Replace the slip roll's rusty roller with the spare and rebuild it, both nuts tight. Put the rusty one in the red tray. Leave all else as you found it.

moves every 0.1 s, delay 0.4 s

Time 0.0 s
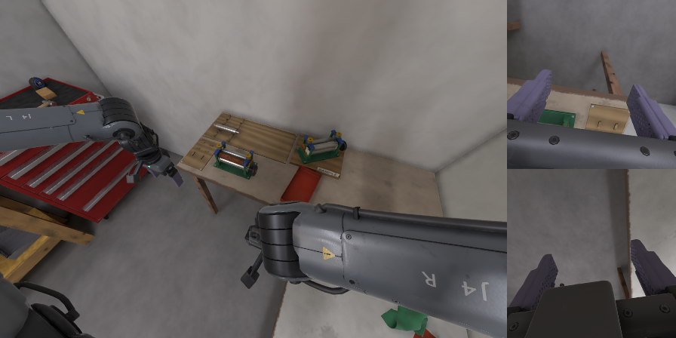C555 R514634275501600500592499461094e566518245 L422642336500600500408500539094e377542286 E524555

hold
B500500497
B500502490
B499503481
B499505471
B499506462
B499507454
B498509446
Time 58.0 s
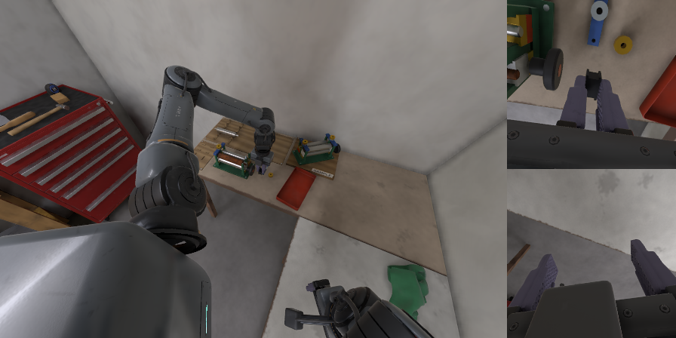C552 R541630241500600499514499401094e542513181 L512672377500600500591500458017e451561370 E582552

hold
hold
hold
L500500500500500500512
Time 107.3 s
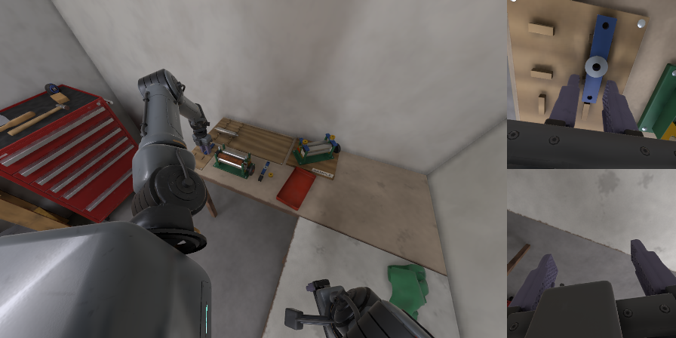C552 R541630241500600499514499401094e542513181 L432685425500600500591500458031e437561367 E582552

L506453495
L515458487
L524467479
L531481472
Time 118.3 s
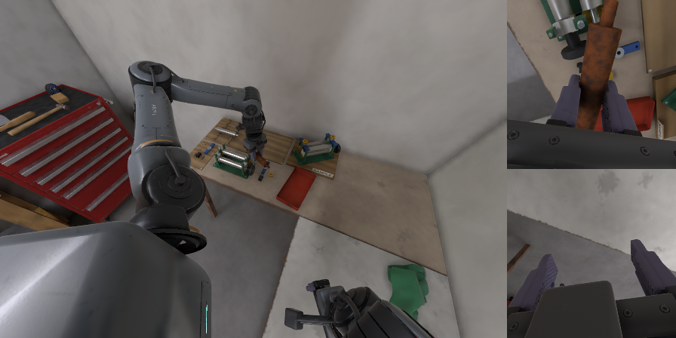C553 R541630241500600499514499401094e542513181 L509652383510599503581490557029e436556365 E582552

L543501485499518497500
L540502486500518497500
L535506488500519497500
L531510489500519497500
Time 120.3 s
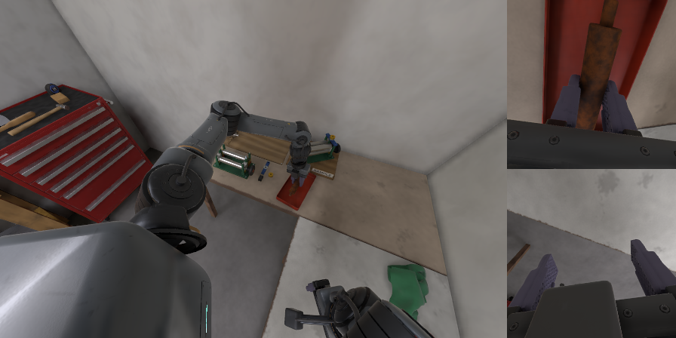C552 R541630241500600499514499401094e542513181 L558679365516598490582481447029e478585369 E582552

L500515500
L500509501
hold
hold
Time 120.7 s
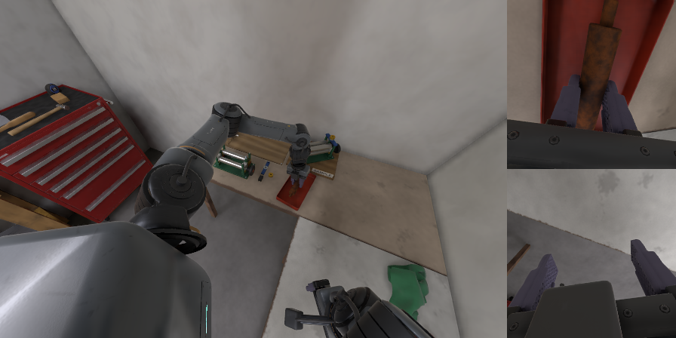C552 R541630241500600499514499401094e542513181 L559683365516598489582481446029e479587368 E582552

hold
L500497500
hold
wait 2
L501500501500500500511
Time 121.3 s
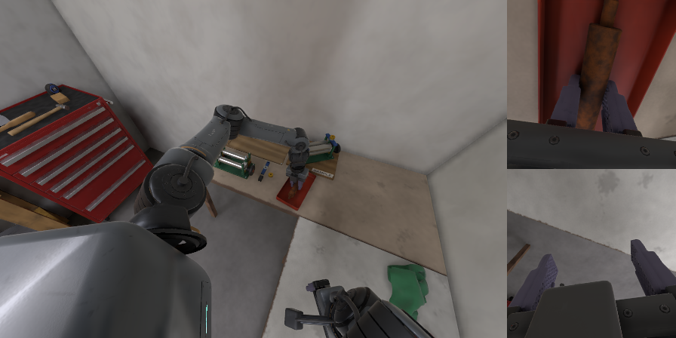C552 R541630241500600499514499401094e542513181 L559687365516598489582481446029e480588368 E582552

hold
hold
hold
hold
hold
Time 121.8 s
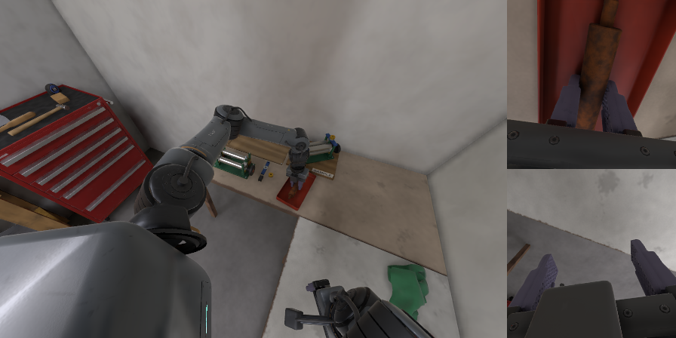C552 R541630241500600499514499401094e542513181 L559687365516598489582481446029e480589368 E582552

hold
L499494501
L497485502
L497472502499496500500
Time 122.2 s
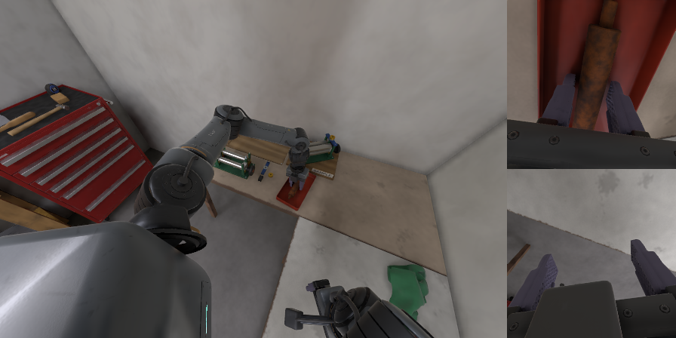C552 R541630241500600499514499401094e542513181 L559687365516598490582481446040e480589368 E582552

L499460501498490501500
L498455501498486502500
L497456501498483502500
L491463504497482503500
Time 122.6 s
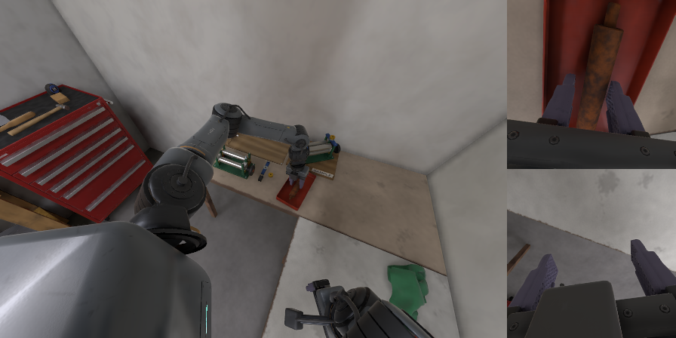C552 R541630241500600499514499401094e542513181 L558682365516598489582481447040e479587368 E582552

L484469508497482503500
L477477512498482503500
L472483514498482504500
L466489516498482504500
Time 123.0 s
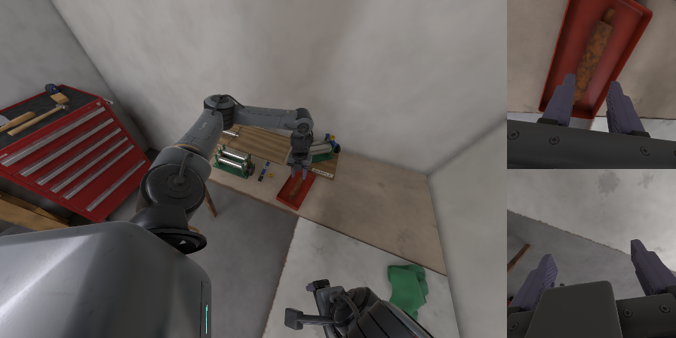C552 R541630241500600499514499401094e542513181 L557663366516598490593481467040e475581370 E582552

L462494519499482504500
L459498521499482504500
L458499522499482504500
L456499523499482503500
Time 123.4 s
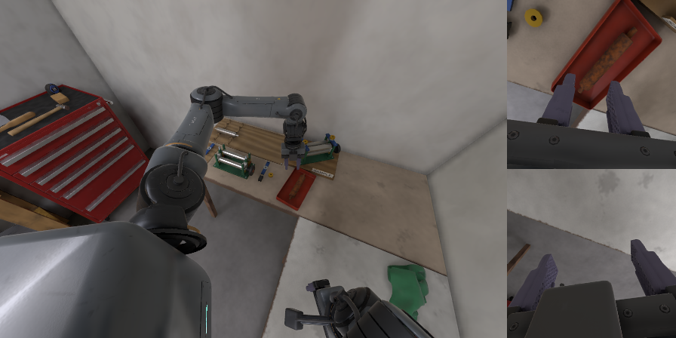C552 R541630241500600499514499401094e542513181 L546654371514599491599486495040e466575371 E582552

L456499522499482503497
L457499522500482504500e472485493
L457500522500482504500e474487492
L457500522500481503500e477489492
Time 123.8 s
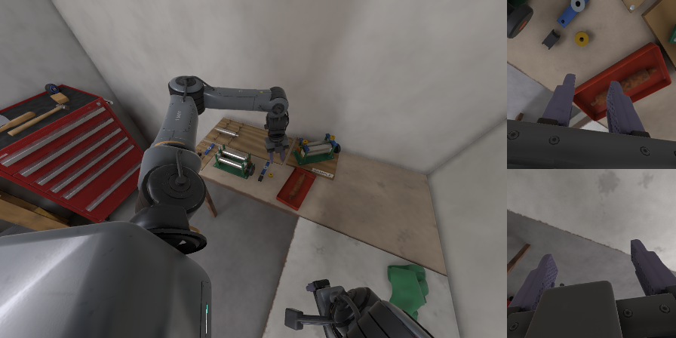C552 R541630241500600499514499401094e542513181 L528652381511599493597491523040e453567371 E582552

L456499523500481503500
L457499522501482503500
L456500522501482503500
L458501521501482503500
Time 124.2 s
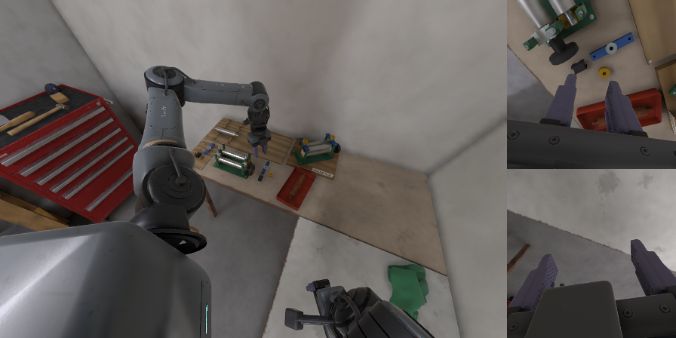C552 R541630241500600499514499401094e542513180 L508652390507600495587496549037e441559368 E582552

L461504520501482503500
L471514515501482503500
L481524510501482502500
L491526505501486501500
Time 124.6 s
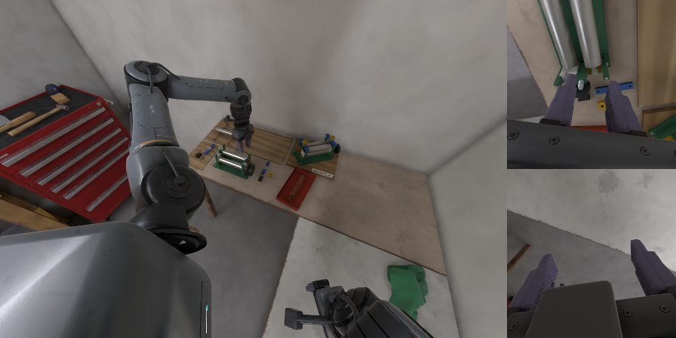C552 R541630241500600499514499401094e543514181 L489652400504600498570499572037e431555364 E582552

L496522502501490501500
L499513500501494501500
L500505499
L500501500
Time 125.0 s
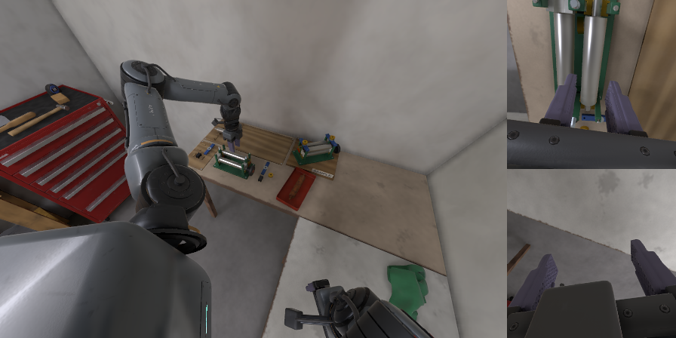C552 R541630241500600499514499401094e543514181 L478660406501600499548500588037e429555362 E582552

hold
hold
L500505500
L500512500
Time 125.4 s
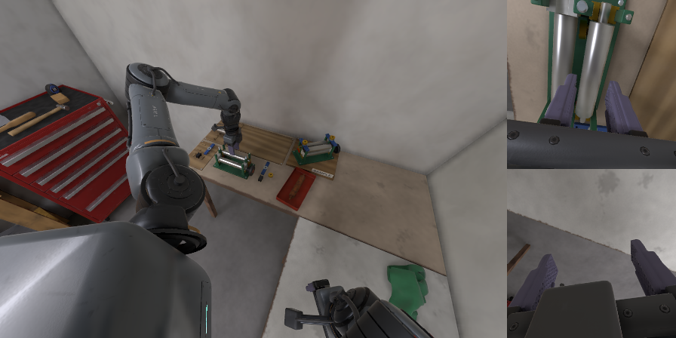C552 R541630241500600499514499401094e543514181 L477665406500600500542500591037e430556363 E582552

L500517499
L500519499
L500517500e505509503
L500513501
L500507500
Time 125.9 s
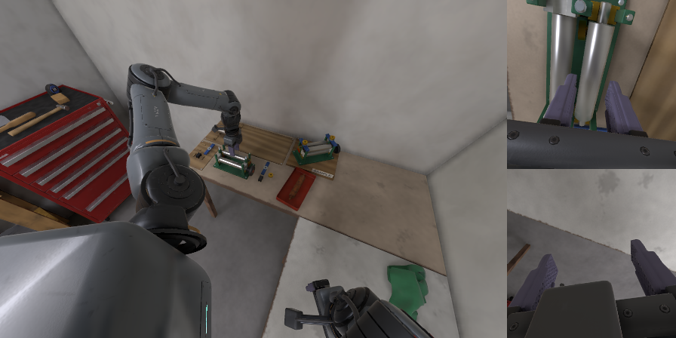C552 R541630241500600499514499401094e543514181 L477667407500600500542500591037e431557364 E582552

hold
L500500500
L500500500499500500463
hold
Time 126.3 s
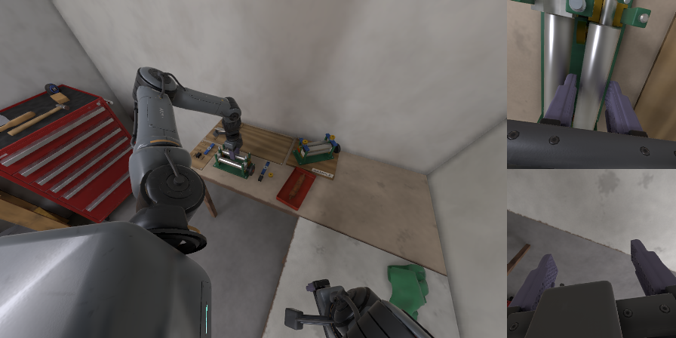C552 R541630241500600499514499401094e542513181 L477674406500600500542500591037e434560365 E582552

L500500500500500500500
L500500500
hold
hold
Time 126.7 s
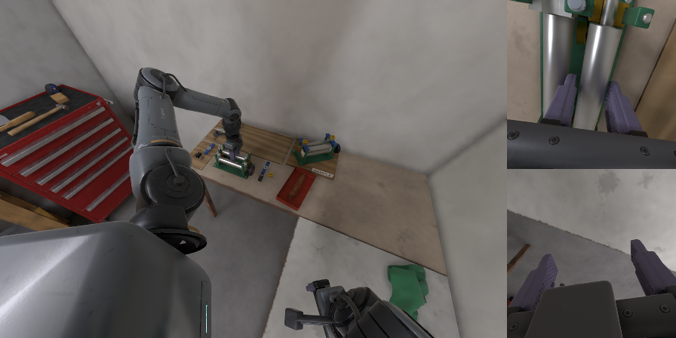C552 R541630241500600499514499401094e542513181 L477675406500600500542500591037e434560365 E582552

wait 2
L500496500
L500492500
L500487501
L501482502
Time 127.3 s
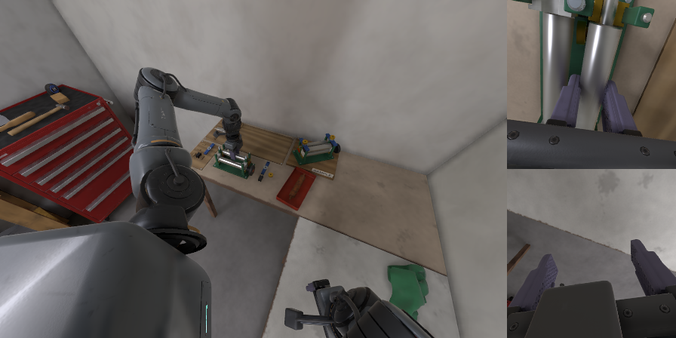C552 R541630241500600499514499401094e542513181 L477675406500600500542500591029e434560365 E582552

L500477501
L500474501
L500471501
L500468503
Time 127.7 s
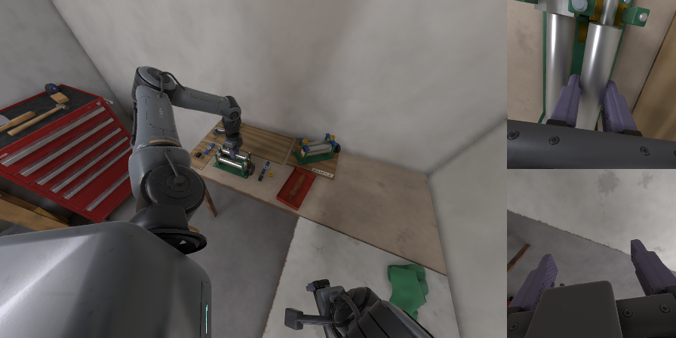C552 R538629243500600499514499401094e540513183 L474671408500600500542500591029e430559366 E582552

L495469512501500499500
L488473523503500499500e493496496
L482483535504500498500
L478493543505500497500
